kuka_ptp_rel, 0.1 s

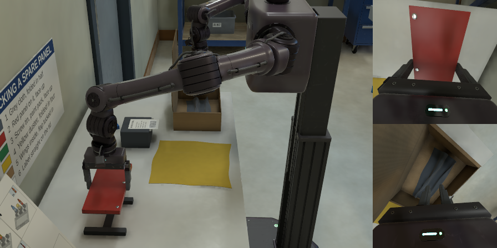R joints 119 89 -130 134 -81 -8 5, 302 -330 953, 0 0 -100, -77 -64 0, 22. L joints 99 47 -122 71 -67 14 26, 557 375 921, 0 0 -100, 100 0 0, 105. Torso joints 782. Base. Camera 279 1388 1714, 4 -87 -50, -100 -4 0

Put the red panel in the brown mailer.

R: PTP_REL {A1 -0.03, A2 -0.02, A3 -0.03, A4 -0.01, A5 0.05, A6 -0.04, A7 0.00}
L: PTP_REL {A1 1.56, A2 1.44, A3 0.89, A4 4.10, A5 -1.57, A6 -1.12, A7 2.12}
L: GRIP(94.7)
